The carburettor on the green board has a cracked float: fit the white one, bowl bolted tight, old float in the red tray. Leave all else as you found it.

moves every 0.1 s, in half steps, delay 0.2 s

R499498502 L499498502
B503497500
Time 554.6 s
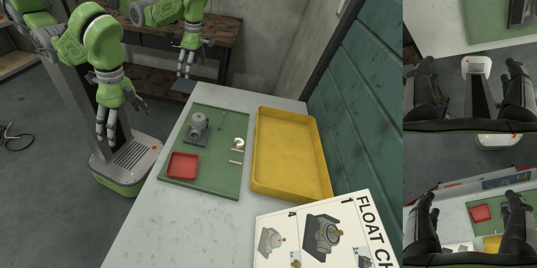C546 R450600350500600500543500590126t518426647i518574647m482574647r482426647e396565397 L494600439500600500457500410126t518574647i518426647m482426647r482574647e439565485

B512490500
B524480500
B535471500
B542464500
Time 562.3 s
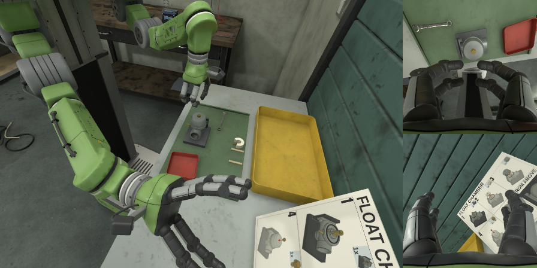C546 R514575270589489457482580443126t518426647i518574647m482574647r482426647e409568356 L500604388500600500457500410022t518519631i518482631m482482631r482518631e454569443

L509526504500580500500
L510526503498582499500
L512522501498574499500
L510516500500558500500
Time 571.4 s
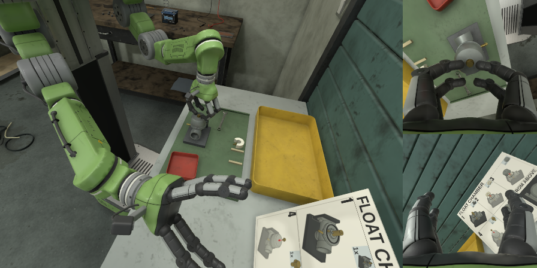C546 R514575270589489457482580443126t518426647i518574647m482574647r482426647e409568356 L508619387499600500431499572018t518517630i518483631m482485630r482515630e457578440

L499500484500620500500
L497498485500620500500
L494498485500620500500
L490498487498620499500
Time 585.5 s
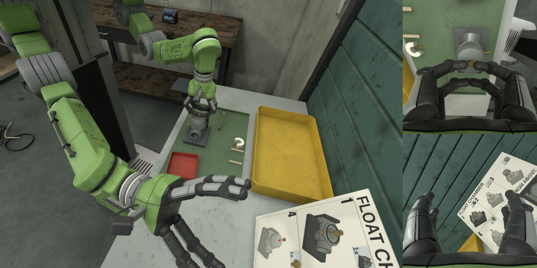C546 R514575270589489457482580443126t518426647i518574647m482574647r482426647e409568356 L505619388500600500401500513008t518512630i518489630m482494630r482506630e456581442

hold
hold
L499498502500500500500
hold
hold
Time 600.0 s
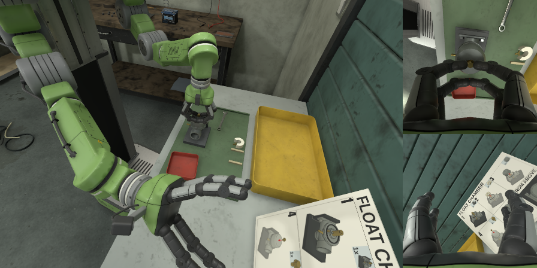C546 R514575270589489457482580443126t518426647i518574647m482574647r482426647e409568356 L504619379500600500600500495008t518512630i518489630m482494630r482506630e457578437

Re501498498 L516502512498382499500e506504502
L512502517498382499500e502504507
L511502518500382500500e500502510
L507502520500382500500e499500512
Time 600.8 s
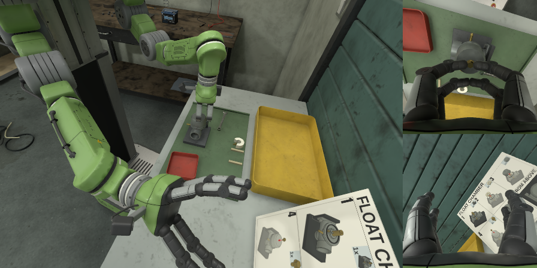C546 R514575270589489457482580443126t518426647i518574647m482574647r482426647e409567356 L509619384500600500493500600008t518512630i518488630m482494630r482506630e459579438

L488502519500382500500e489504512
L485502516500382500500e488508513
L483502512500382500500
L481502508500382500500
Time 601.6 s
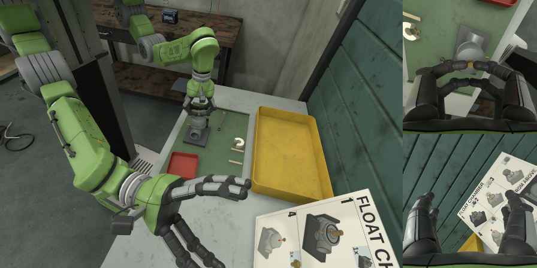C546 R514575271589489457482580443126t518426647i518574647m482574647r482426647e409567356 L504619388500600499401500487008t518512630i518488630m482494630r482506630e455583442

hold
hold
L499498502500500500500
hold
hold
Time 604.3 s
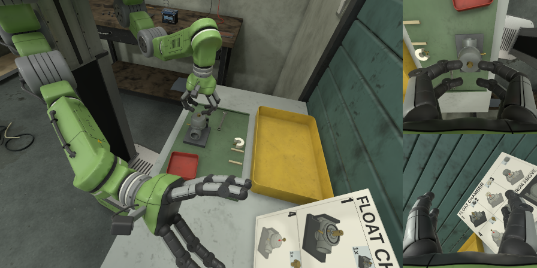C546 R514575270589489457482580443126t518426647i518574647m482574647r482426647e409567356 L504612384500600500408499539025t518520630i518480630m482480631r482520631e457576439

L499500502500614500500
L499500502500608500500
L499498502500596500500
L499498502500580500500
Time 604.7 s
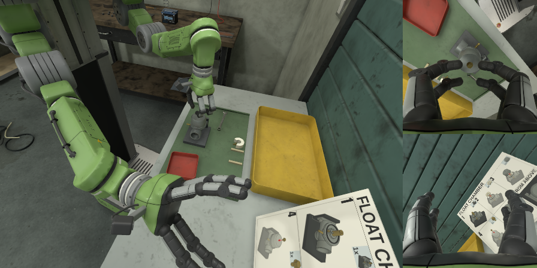C546 R514575271589489457482580443126t518426647i518574647m482574647r482426647e409567356 L504612384500600500465500594025t518520630i518480630m482480631r482520631e456572440

L499498502500560500500
L498500503500542500500
L498500503500524500500
hold
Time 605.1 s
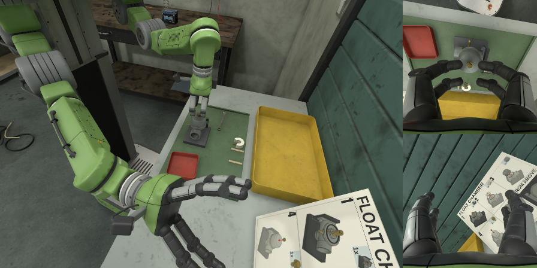C546 R514575270589489457482580443126t518426647i518574647m482574647r482426647e409567356 L504612383500600500517500599025t518520630i518480630m482480631r482520631e456569440

hold
hold
Lt500502502i500498502m500498502r500502502
Lt500512511i500487511m500487511r500513511
Lt500531517i500467517m500467517r500533517
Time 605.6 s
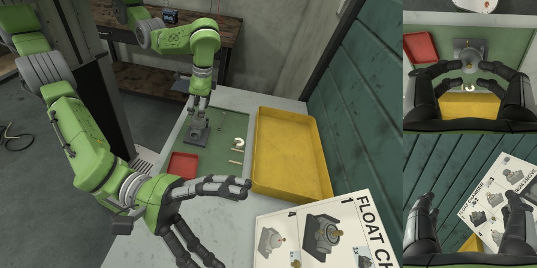C546 R514575270589489457482580443126t518426647i518574647m482574647r482426647e409567356 L504612384500600500524500597025t518521630i518480630m482480631r482520631e456569440

Lt500543513i500459513m500459513r500541513
Lt500534505i500465505m500465505r500535505
Lt500523499i500476499m500477499r500523499
Lm500488498r500512498
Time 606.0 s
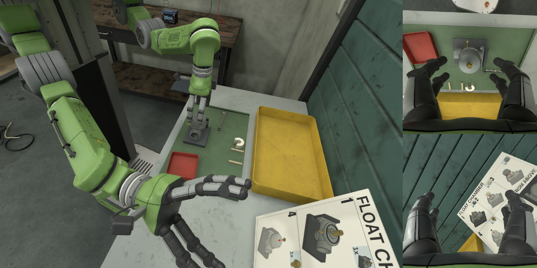C546 R514575270589489457482580443126t518426647i518574647m482574647r482426647e409567356 L504612384500600500524500597100t518559648i518443648m482443648r482557648e456569440

Li500495499
hold
L499510502t500491500i500506500m500505500r500494500
L499530502t500487500i500512500m500511500r500488500
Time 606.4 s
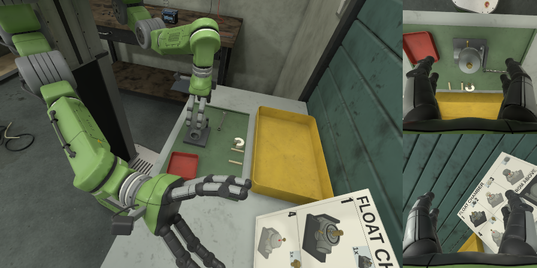C546 R514575270589489457482580443126t518426647i518574647m482574647r482426647e409567356 L504612384500600500524500597126t518574647i518426647m482427647r482573647e456569440

L500542503t500489500i500512500m500511500r500488500
L500540503t500492500i500511500m500511500r500489500
L499530502t500494500i500511500m500511500r500489500
L499518502t500495500i500511500m500511500r500489500
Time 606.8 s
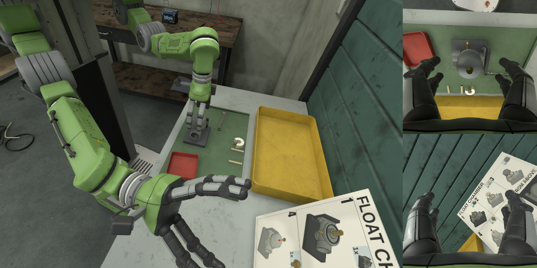C546 R514575270589489457482580443126t518426647i518574647m482574647r482426647e409567356 L504618384500600501524500597107t518561647i518439647m482438647r482561647e456572441

L499510502t500495500i500511500m500511500r500489500
Lt500494500i500511500m500511500r500489500
Lt500492500i500511500m500511500r500490500
Lt500492500i500504500m500504500r500495500
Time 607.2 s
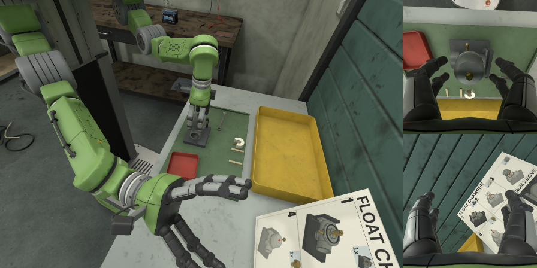C546 R514575270589489457482580443126t518426647i518574647m482574647r482426647e409567356 L504622383500600500524500597086t518554647i518452647m482451647r482548647e455575441

Lt500491500i500504500m500504500r500496500
Lt500491500i500506500m500506500r500495500
Lt500492500i500511500m500512500r500489500
Lt500489500i500512500m500512500r500488500
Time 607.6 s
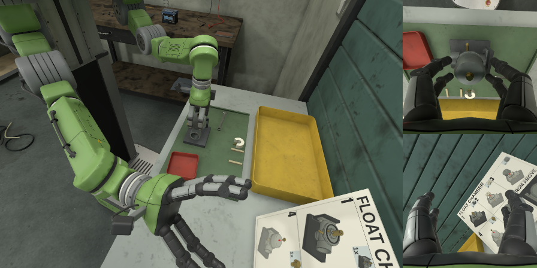C546 R514575270589489457482580443126t518426647i518574647m482574647r482426647e409567356 L504622383500600500524500597068t518543647i518460647m482459647r482540647e455575441

Lt500488500i500512500m500512500r500488500
Lt500487500i500506500m500506500r500494500
Lt500499499i500504499m500504499r500496499
Lt500494497i500514496m500513496r500487496
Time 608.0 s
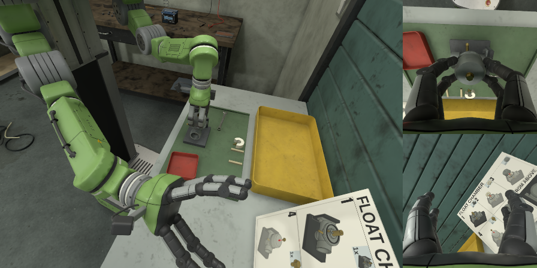C546 R514575270589489457482580443126t518426647i518574647m482574647r482426647e409567356 L504622383500600500524500597045t518531647i518470647m482470647r482530647e455575441

Lt500488495i500523492m500523492r500478492
Lt500484495i500525491m500525491r500475491
Lm500524492r500475492
Li500524492
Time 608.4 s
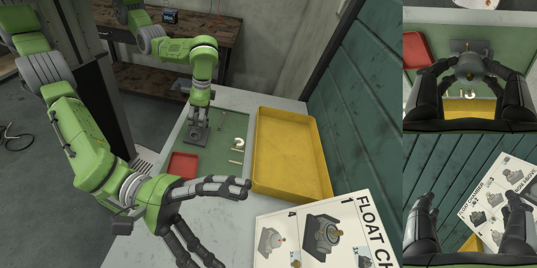C546 R514575270589489457482580443126t518426647i518574647m482574647r482426647e409567356 L504622383500600500524500597042t519530646i518472646m482472646r482529646e455575441

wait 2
L498496503
hold
L498496503
L500496503
L500494503
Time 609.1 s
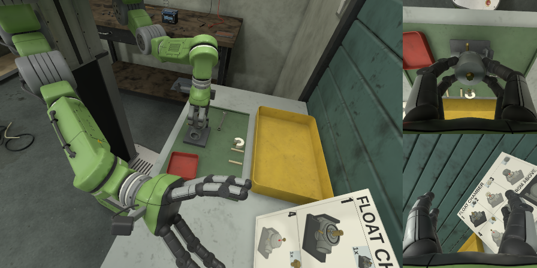C546 R514575270589489457482580443126t518426647i518574647m482574647r482426647e409567356 L504622383500600500524500597042t519529646i518472646m482472646r482529646e455575441

L498492503
L498492503
L499492502
L499492502
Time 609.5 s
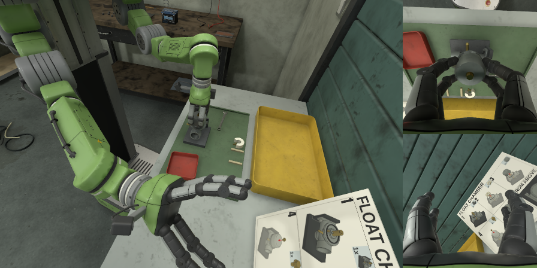C546 R514575270589489457482580443126t518426647i518574647m482574647r482426647e409567356 L504621383500600500524500597042t519529646i518472646m482472646r482529646e455574441

L499492502
hold
hold
hold
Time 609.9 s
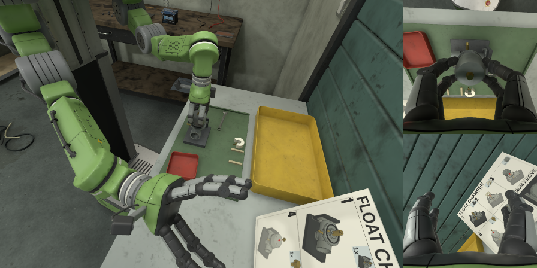C546 R514575270589489457482580443126t518426647i518574647m482574647r482426647e409567356 L504620383500600500524500597042t519529646i518472646m482472646r482529646e455573441

L499476502
L501454506500502500500
L507442520500520500500
L516448542500542500500e502476514
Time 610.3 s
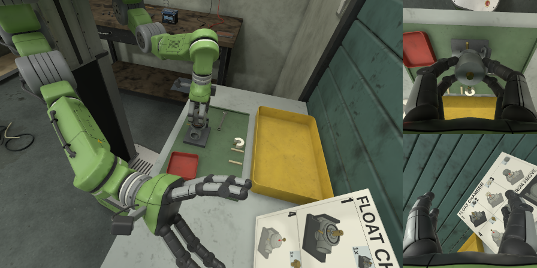C546 R514575270589489457482580443126t518426647i518574647m482574647r482426647e409567356 L504616383500600500524500597042t519529646i518472646m482472646r482529646e455573441

L528466572500572500500e498492526
L539488595502596501500e496506535
L544504607502610501500e493510535
Re500500500 L543516605502608501500e494518531
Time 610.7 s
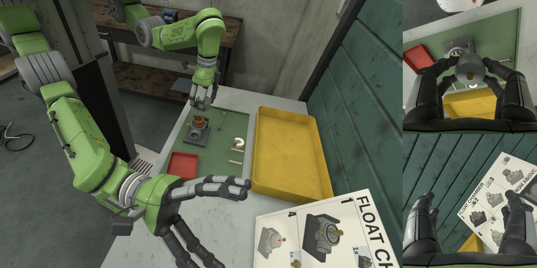C546 R514575270589489457483580443126t518426647i518574647m482574647r482426647e409567356 L509608394500600500557500582042t519529646i518472646m482472646r482529646e455568444

Re501496498 L530552576503578500500e492534524
Re501494498 L514590541503542500500e489548514
L505608514e488552509
L502602504
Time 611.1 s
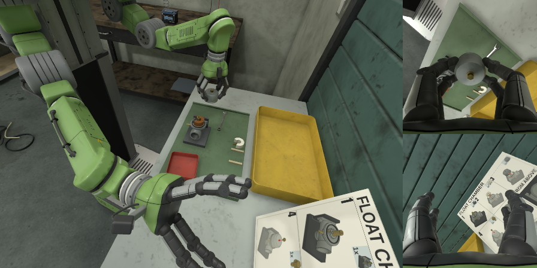C546 R514575271589489457482580443126t518426647i518574647m482574647r482426647e409567356 L516615411500600500595501532042t519529646i518472646m482472646r482529646e454572450

L499586502500500497500
L499564502
L497542500
L499524502498500499500
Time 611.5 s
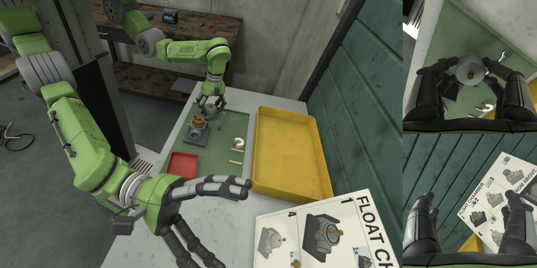C546 R514575270589489457482580443126t518426647i518574647m482574647r482426647e409567356 L517635412499600501596500528042t519529646i518472646m482472646r482529646e452582452

L499514502
L499508502
hold
L499500502
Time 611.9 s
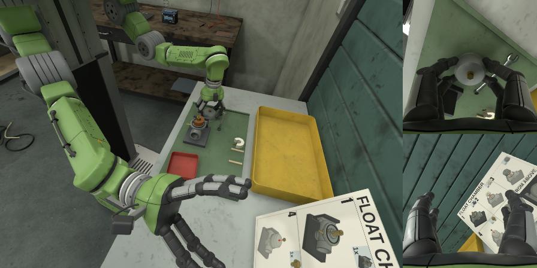C546 R514575271589489457482580443126t518426647i518574647m482574647r482426647e409567356 L517640412500600500596500528042t519529646i518472646m482472646r482529646e451585452

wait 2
Lt500489498i501518495m501518495r501481495
Lt500496499i500506499m500506499r500493499
Lt500501500i500499500m500499500r500501500
Lt500501500i500499500m500499500r500501500
Lt500502500i500499500m500499500r500501500
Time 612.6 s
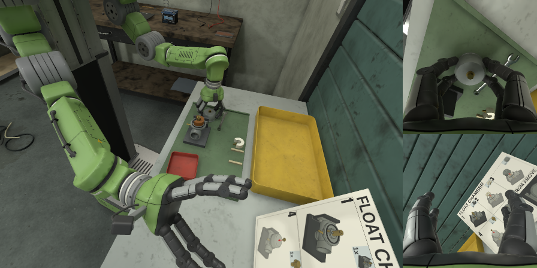C546 R514575271589489457482580443126t518426647i518574647m482574647r482426647e409567356 L517640412500600500596500528043t519530646i518471647m482472647r482530647e451585452

Lt500502500i500498500m500498500r500502500
Lt500505500i500494500m500493500r500506500
Lt500505500i500493500m500493500r500506500
Lt500503500i500495500
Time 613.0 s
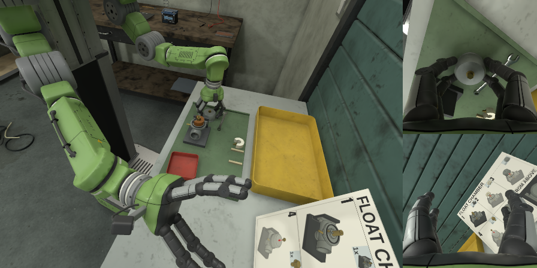C546 R514575271589489457482580443126t518426647i518574647m482574647r482426647e409567356 L517640412500600500596500528049t519533646i518469647m482469647r482532647e451585452

Li500498500m500498500
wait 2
L497478500t500498500i500503500m500503500r500497500
L497452500t500493499i500510498m500510498r500490498
L499422502t500498500i500503500m500503500r500496500
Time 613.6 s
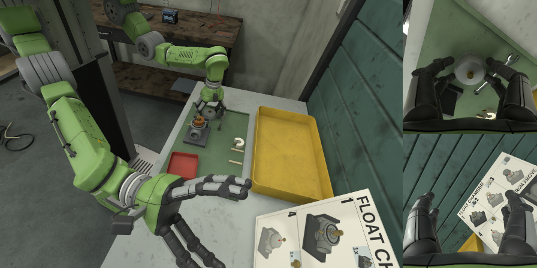C546 R514575271589489457482580443126t518426647i518574647m482574647r482426647e409567356 L517640412500600500596500528058t519537646i518463647m482463647r482537647e451585452

L498404499500498500500t500501500i500498500m500498500r500501500
L497396488500488500500i500496501
L492402471502472501500r500503500
L485434441500442503500
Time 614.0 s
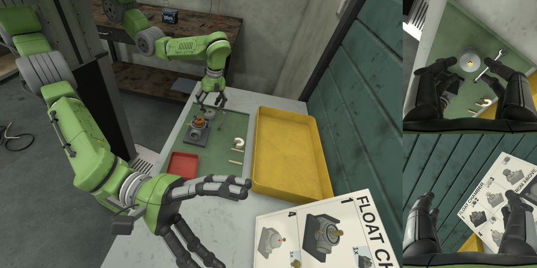C546 R514575271589489457482580443126t518426647i518574647m482574647r482426647e409567356 L517626412501600500596500529050t519534646i518468646m482468646r482532646e452580452

L480470414499416502500e523484463
L478494410500408500500e519488462
L476500419500416500500e514488465
L478500433498428499500e511496468
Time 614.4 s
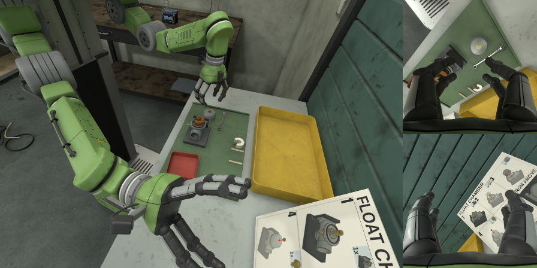C546 R514575271589489457482580443126t518426647i518574647m482574647r482426647e409567356 L514612401500600500579500562054t519535646i518465647m482465646r482535646e456573446

L481500445497442500500e509498474
L485500461497458500500e506498482
L489498474497470500500
L494498488498484499500
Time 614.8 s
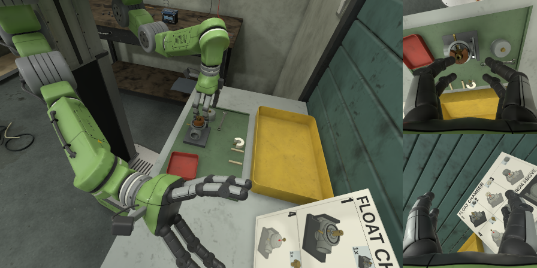C546 R514576270589489457482580443126t518426647i518574647m482574647r482426647e409567356 L510613386500600501537499593054t519535646i518465647m482465646r482535646e459572439

L497500498
hold
L499500502499500502500
hold
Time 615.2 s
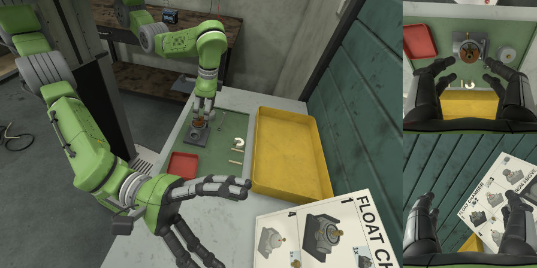C546 R514575270589489457482580443126t518426647i518574647m482574647r482426647e409567356 L509613382500600500523500597054t519535646i518465647m482465646r482535646e459572438

hold
hold
hold
hold
hold
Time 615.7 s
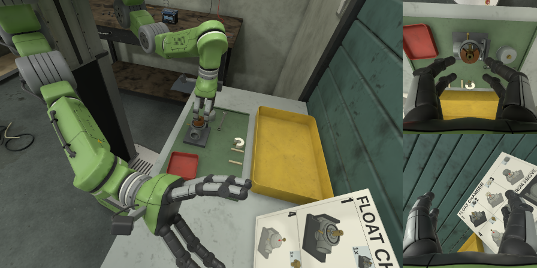C546 R514575270589489457482580443126t518426647i518574647m482574647r482426647e409567356 L509613382500600500523500597054t519535646i518465647m482465646r482535646e459572438

hold
L499520502
L499540502
L499544502
L499532502
L498522503
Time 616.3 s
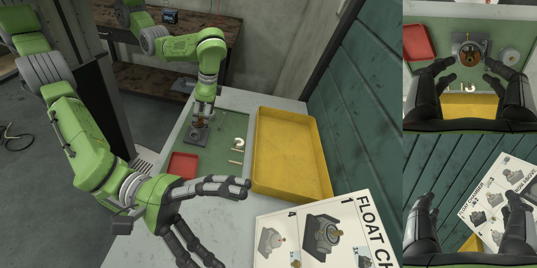C546 R514575270589489457482580443126t518426647i518574647m482574647r482426647e409567356 L509618382499600500523500597054t519535646i518465647m482465646r482535646e459574438

L498514503
hold
L499502502
hold
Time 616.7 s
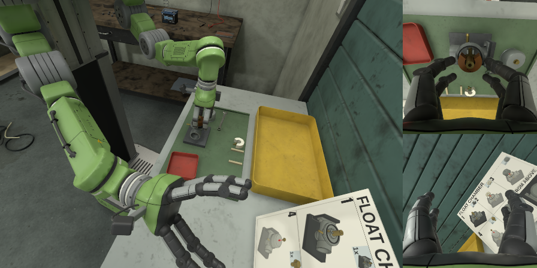C546 R514575270589489457482580443126t518426647i518574647m482574647r482426647e409567356 L508622382500600500523500597054t519535646i518465647m482465646r482535646e459577438

hold
Lt500498500i500503500m500502500r500497500
Lt500492500i500508500m500508500r500492500
Lt500489500i500512500m500512500r500488500
Lt500498500i500502500m500501500r500499500
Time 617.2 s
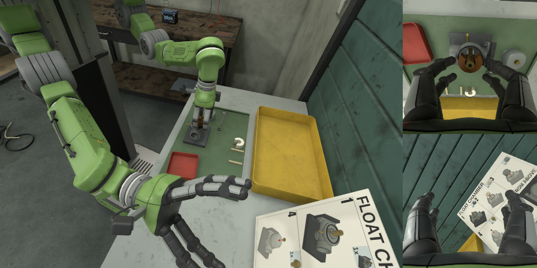C546 R514575270589489457482580443126t518426647i518574647m482574647r482426647e409567356 L509623382500600500523500597051t519534646i518467647m482466646r482533646e458578438

Lt500497499i500507498m500506499r500494499
Lt500492498i500513496m500511497r500489497
Lt500488497i500517495m500516495r500484495
Lm500511497
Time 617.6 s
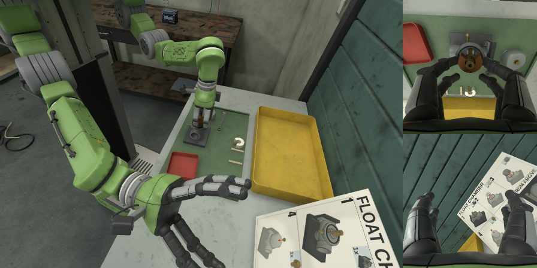C546 R514575270589489457482580443126t518426647i518574647m482574647r482426647e409567356 L508623382500600500523500597040t519528646i518473646m482474646r482525646e458578438

Lt500487497i500518495m500508498r500492498
hold
Lm500502500
hold
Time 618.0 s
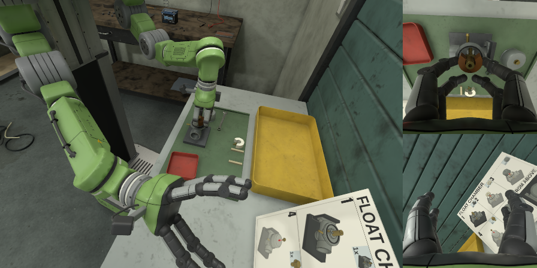C546 R514575270589489457482580443126t518426647i518574647m482574647r482426647e409567356 L509623382500600500523500597037t519527646i518474646m482489642r482511642e458578438

L499494502
L499490502
L500486503
L500484503
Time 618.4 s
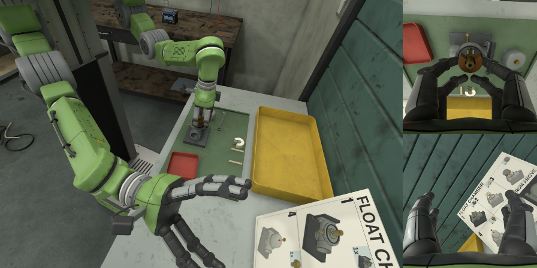C546 R514575270589489457482580443126t518426647i518574647m482574647r482426647e409567356 L509622382500600500523500597037t519527646i518474646m482490642r482509642e458577438

L499474502
L496462499500498500500
L494454485500488500500
L487456468500476500500
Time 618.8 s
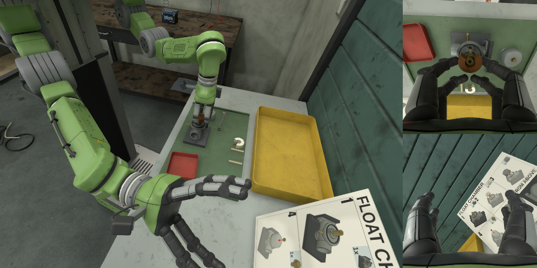C546 R514575270589489457482580443126t518426647i518574647m482574647r482426647e409567356 L509618382500600500523500597037t519527646i518474646m482490642r482509642e459576438

L478470440500458500500e510478460
L471488420500442500500e510486450
L466498409500434500500
L464498405498434499500e508496436
